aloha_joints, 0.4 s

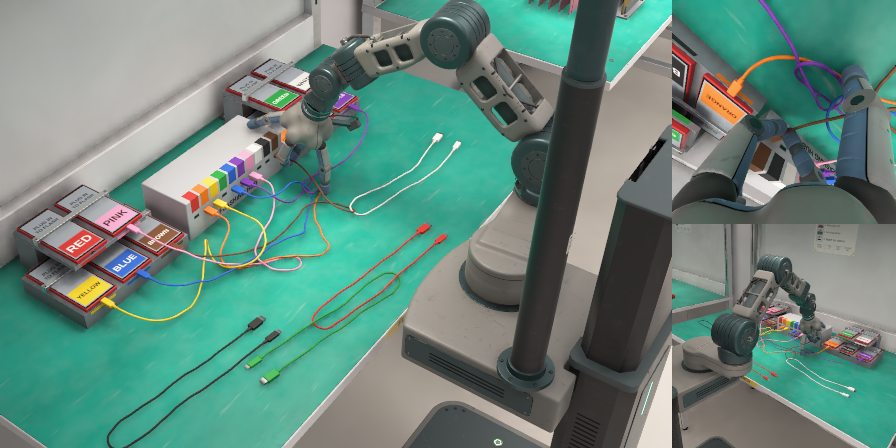R joints 85 -90 41 90 2 24 -86, 624 -126 56, 43 1 -90, -1 100 0, 0, tips 0 -7 157, 101 0 154, 0 9 158, -108 0 150. Torso joints 561. Base. Camera -369 1107 1201, 44 -62 -64, -82 -58 0
[1.475, -1.567, 0.707, 1.567, 0.036, 0.427, -1.509, 0.00, 0.000, -0.007, 0.157, 0.101, 0.000, 0.154, 0.000, 0.009, 0.158, -0.108, 0.000, 0.150, 0.561, 0.000, 0.000, 0.000]

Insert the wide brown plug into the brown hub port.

[1.466, -1.555, 0.737, 1.508, 0.038, 0.448, -1.511, 0.00, 0.000, 0.016, 0.141, 0.097, 0.000, 0.156, 0.000, -0.027, 0.130, -0.102, 0.000, 0.154, 0.560, 0.000, 0.000, 0.000]
